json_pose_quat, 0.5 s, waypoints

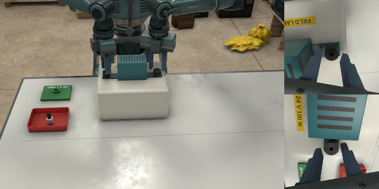R 467 -93 162, 0 0 -100, 96 29 0, 33. L 468 83 162, 0 0 -100, 32 95 0, 33. Base. Camera 1488 -36 790, -81 5 -59, 6 100 0
{"right": {"position": [0.467, -0.093, 0.162], "rotation": [0.002, 0.597, 0.802, -0.001], "gripper": 0.033}, "left": {"position": [0.468, 0.083, 0.162], "rotation": [0.002, 0.165, 0.986, -0.002], "gripper": 0.033}, "base": [0.000, 0.000, 0.000]}

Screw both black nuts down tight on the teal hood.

{"right": {"position": [0.446, -0.109, 0.250], "rotation": [0.002, 0.596, 0.803, 0.000], "gripper": 0.043}, "left": {"position": [0.446, 0.099, 0.250], "gripper": 0.043}}
